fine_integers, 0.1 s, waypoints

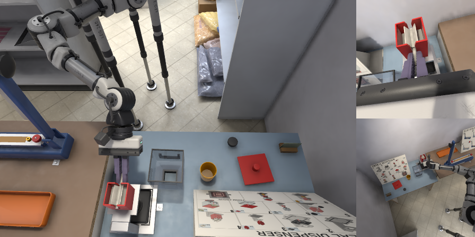R 807 -410 937, 61 -51 -61, -64 -77 0, 6. Base. Camera 1046 -357 1525, -43 28 -86, 61 79 -5
80685,-40953,93713,24224,-8742,11909,638,0,0,0

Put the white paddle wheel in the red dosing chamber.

80683,-40948,92797,24121,-8663,12190,0,-1,-5,0
